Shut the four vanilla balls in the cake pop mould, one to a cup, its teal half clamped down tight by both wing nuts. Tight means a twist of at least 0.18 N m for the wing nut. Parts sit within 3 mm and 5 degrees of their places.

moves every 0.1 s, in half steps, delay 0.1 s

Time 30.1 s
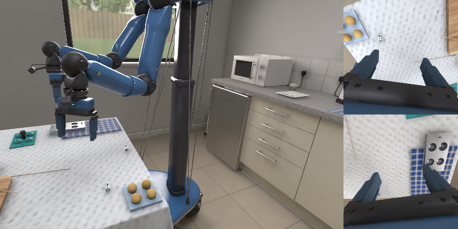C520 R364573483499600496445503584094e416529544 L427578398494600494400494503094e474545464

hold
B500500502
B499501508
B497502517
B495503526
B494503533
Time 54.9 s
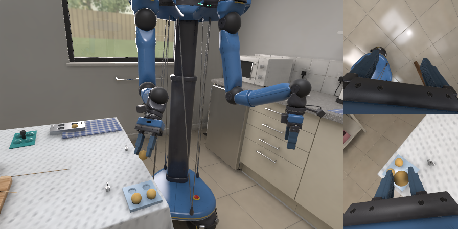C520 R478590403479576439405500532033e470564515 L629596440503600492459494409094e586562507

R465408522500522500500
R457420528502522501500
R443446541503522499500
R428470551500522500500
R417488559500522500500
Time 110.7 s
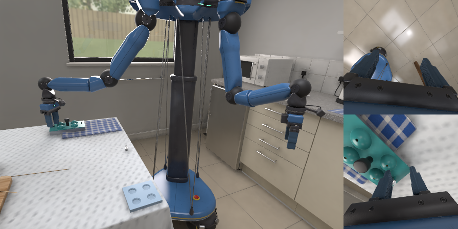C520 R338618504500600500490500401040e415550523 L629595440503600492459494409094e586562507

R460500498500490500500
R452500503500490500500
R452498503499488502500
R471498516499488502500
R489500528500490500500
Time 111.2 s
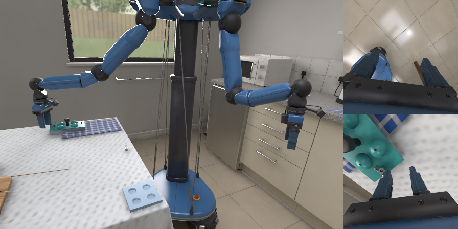C520 R328618503500600500500500400040e403541522 L629595440503600492460494409094e586562507

R500500537500490500500
R508498534500490500500
R526500524500490500500
R543502510502490501500
R553502507502490501500
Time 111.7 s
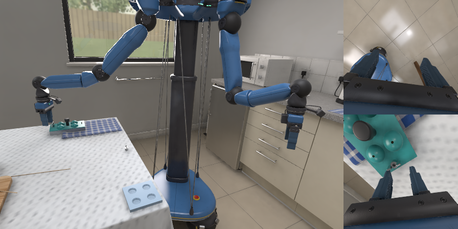C520 R330618511500600500510500400040e410547525 L629595440503600492459494409094e586562507

R553500504500490500500
R538500489501490498500
R521500475501490498500
R510502466498490499500
R502502464498490499500
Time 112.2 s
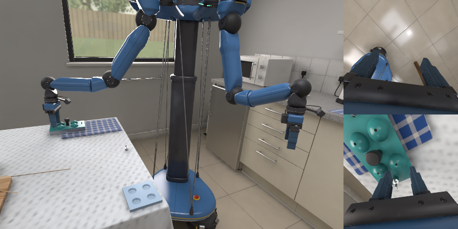C520 R340618508500600500519500402040e418553525 L629596440503600492459494409094e586562507

R482500474500490500500
R464498487500490500500
R455498486500490500500
R454498488500490500500
R468500505500490500500
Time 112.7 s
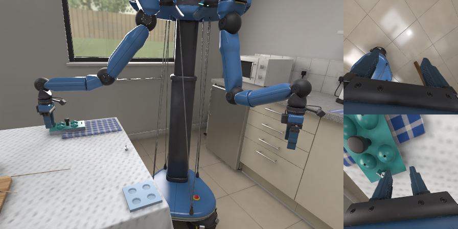C520 R333618502500600500528500404040e408545521 L630596440503600492460494409094e586562507

R482500524499490502500
R490500534499490502500
R497500537500490500500
R516500529500490500500
R538500521500490500500
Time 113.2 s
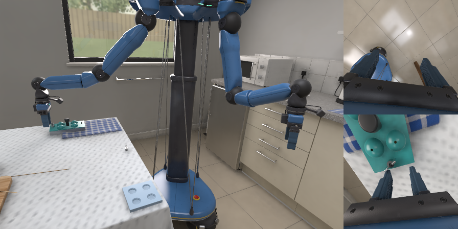C520 R329618509500600500538500407040e408546525 L629596440503600492460494409094e586562507

R550502521500490500500
R550502521501490498500
R539498504501490498500
R526500482500490500500
R518502471500490500500
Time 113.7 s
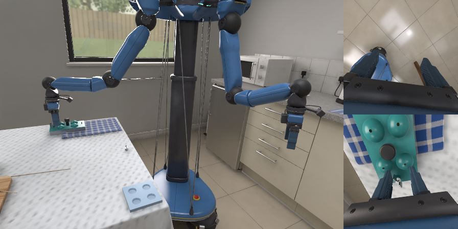C520 R340618512500600500547500412040e419554527 L630596440503600492459494409094e586562507

R511502467501490498500
R492500470501490498500
R471500475500490500500
R460498473497490501500
R462498474497490501500
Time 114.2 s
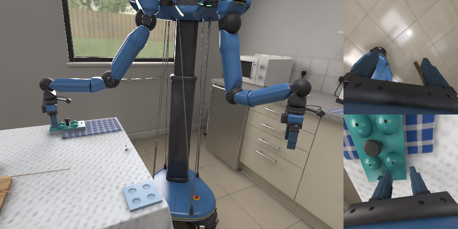C520 R338619505500600500555500416040e414550523 L630596440503600492459494409094e586562507

R468500496500490500500
R474500518500490500500
R479498529500490500500
R486498533500490500500
R507498533501488503500
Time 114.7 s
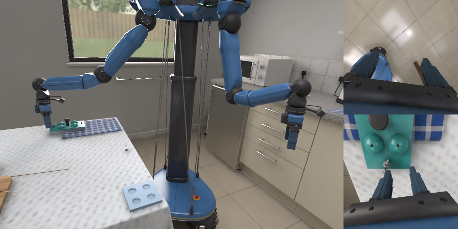C520 R331619506501600500563499422040e407545523 L630596440503600492460494409094e586562507

R526500531502490501500
R519502527
R502500522500498500500
R494498510
hold
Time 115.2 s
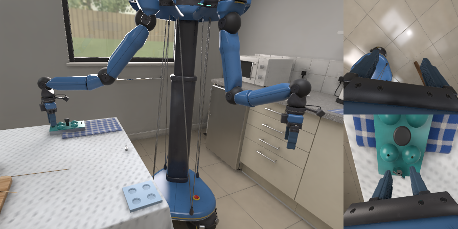C520 R333619513500600500567500426040e411549527 L629596440503600492459494409094e586562507

hold
hold
R500500500
hold
R500500500500498500500
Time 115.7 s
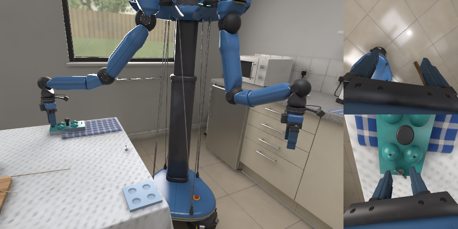C520 R333619513500600500567500426040e411548526 L629596440503600492459494409094e586562507

R500504500500484500500
R500506500500470500500
R500504500500470500500
R500500500500476500500
R502500501500486500500
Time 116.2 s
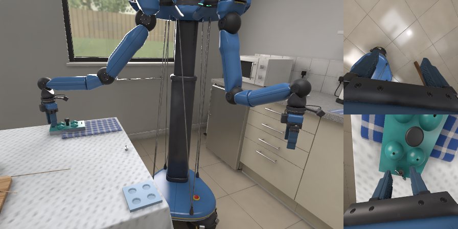C520 R333620513500600500581500442040e411548526 L629596440503600492459494409094e586562507

hold
hold
R500498500500500500466
hold
R500500500
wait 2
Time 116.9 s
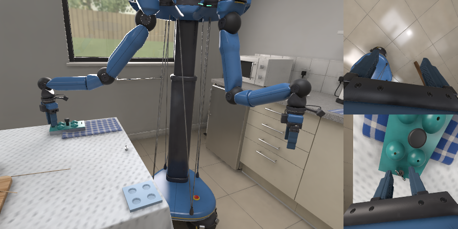C520 R333620513500600500583500444022e411548526 L629596440503600492459494409094e586562507

hold
hold
hold
R500500500500506500500
R500500500500544500500
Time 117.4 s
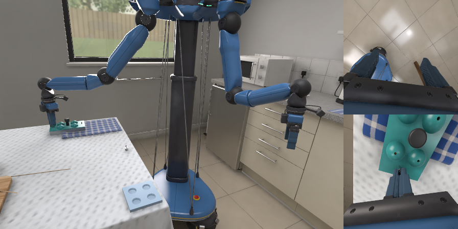C520 R333620513500600500582500442004e411548526 L629596440503600492459494409094e586562507

R500500500500580500500
R500500500500582500500
R500500500500568500500
R500500500500554500500
R500500500500542500497
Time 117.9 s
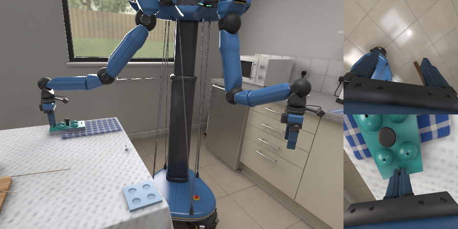C520 R333620513500600500530500405005e411548526 L629596440503600492459494409094e586562507

R500500500500534500500
R500500500500528500500
R500500500498524499505
R500500500498520499500
R500500500500512500508
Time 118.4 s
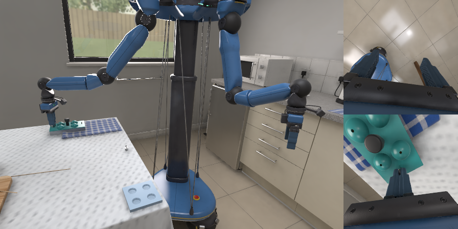C520 R333620513500600500507500400003e411548526 L629596440503600492459494409094e586562507

hold
hold
hold
hold
R500500500500510500500
R500500500500516500500
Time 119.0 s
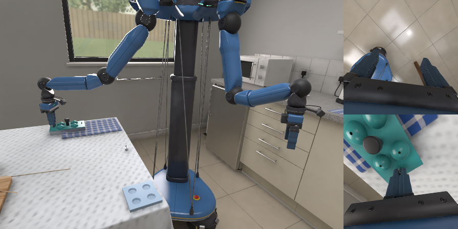C520 R333620513500600500504500400004e411548526 L629596440503600492459494409094e586562507

R500500500500516500500
R500500500500514500500
R500500500500512500505
R500500500500510500500
R500500500500508500500
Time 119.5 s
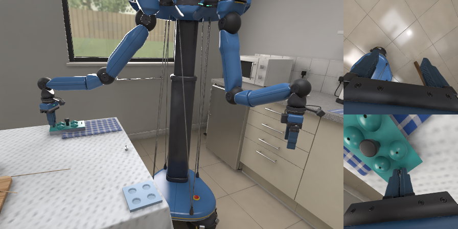C520 R333620513500600500494500400007e411548526 L629596440503600492459494409094e586562507

hold
hold
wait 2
R500500500500504500534
hold
hold
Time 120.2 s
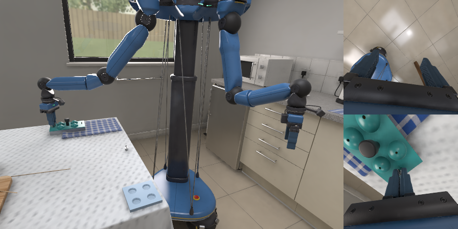C520 R333620513500600500493500400009e411548526 L629596440503600492459494409094e586562507

hold
hold
hold
R502492501
R502482501
